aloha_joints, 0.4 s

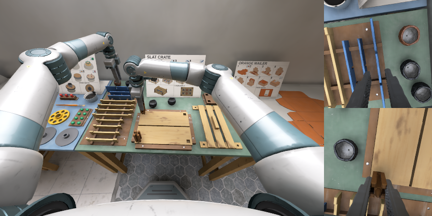R joints 84 0 -86 84 -96 93 -5, 577 123 92, 0 0 -100, -100 3 0, 27. L joints 94 24 -101 42 -81 87 -74, 810 317 123, 0 0 -100, 100 -3 0, 30. Torso joints 686. Base. Head 0 49. Camera 136 2 584, 66 0 -75, 0 -100 0
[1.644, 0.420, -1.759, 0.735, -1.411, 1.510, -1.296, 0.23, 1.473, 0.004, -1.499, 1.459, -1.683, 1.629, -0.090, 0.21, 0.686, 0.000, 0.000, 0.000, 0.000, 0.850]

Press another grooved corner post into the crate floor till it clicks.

[1.644, 0.420, -1.759, 0.735, -1.411, 1.510, -1.296, 0.23, 1.457, 0.005, -1.511, 1.457, -1.699, 1.615, -0.093, 0.00, 0.686, 0.000, 0.000, -0.001, -0.001, 0.850]
